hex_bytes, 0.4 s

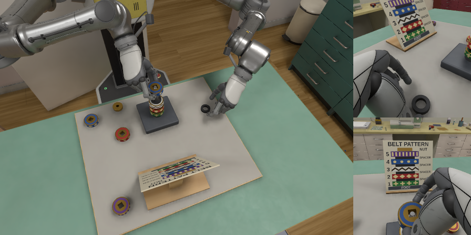R -48 567 464, 50 86 -2, -8 2 -100, 29, tips 14 18 124, 17 80 124, 7 48 68, -11 47 60. L 143 696 494, -50 86 8, 17 0 99, 39, tips 13 -13 128, 16 -89 130, 7 -47 80, -11 -43 71. Base. Camera 1561, 2 84 53, 100 -3 0

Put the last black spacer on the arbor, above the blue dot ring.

74C80293C800800800DC5800800800800800800800800800800800800800800800800800800A05800800800800800800800800800800800800800800800
